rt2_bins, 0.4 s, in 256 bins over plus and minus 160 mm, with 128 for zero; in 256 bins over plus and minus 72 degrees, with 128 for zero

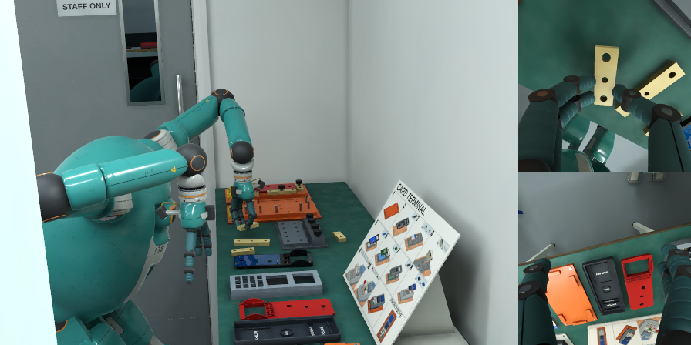R 326 -368 171, 0 1 -100, 0 100 1, 126, tips 0 -75 146, 12 74 147, -12 74 147. L 339 248 46, -2 2 -100, 68 -73 -3, 17, tips 0 17 144, 12 -17 146, -12 -18 146. Base. Camera 640 -1674 720, -12 96 -25, 99 12 -4

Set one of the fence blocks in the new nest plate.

0 128 128 128 128 128 128 0 128 128 128 128 128 128 128 128 128 152 170 150 128 128 118 250 128 128 128 128 128 128 128 128 128 128 128 128
